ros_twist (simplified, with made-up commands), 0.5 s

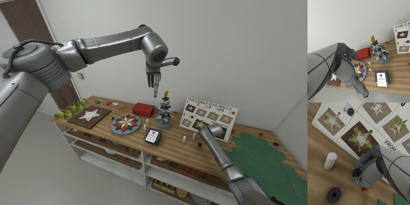R 692 -507 35, -1 0 -100, 87 -50 -1, 23, tips 15 27 134, 25 66 135, 7 68 136, -11 61 131. L 658 -71 522, 0 0 -100, -100 0 0, 104, tips 9 10 133, 25 -112 135, 6 -113 135, -11 -113 131. Base. Head -6 31. Camera 146 -11 758, 85 -8 -53, -10 -100 0

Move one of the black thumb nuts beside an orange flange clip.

right_twist: {linear: {x: 0.000, y: 0.000, z: -0.025}, angular: {x: 0.00, y: 0.00, z: 0.00}}
right_gripper: {position: 0.009}
right_thumb: {thumb_x: -0.002, thumb_y: -0.009, thumb_z: 0.004}
right_index: {index_x: 0.002, index_y: 0.004, index_z: 0.002}
right_middle: {middle_x: 0.000, middle_y: 0.002, middle_z: 0.000}
right_ring: {ring_x: 0.000, ring_y: 0.000, ring_z: 0.000}
left_twist: {linear: {x: 0.001, y: 0.000, z: 0.000}, angular: {x: 0.00, y: 0.00, z: 0.00}}
left_gripper: {position: 0.104}
left_thumb: {thumb_x: 0.000, thumb_y: 0.000, thumb_z: 0.000}
left_index: {index_x: 0.000, index_y: 0.000, index_z: 0.000}
left_middle: {middle_x: 0.000, middle_y: 0.000, middle_z: 0.000}
left_ring: {ring_x: 0.000, ring_y: 0.000, ring_z: 0.000}
cmd_vel: {linear: {x: 0.000, y: 0.000}, angular: {z: 0.000}}
head: {pan: 0.00, tilt: 0.00}
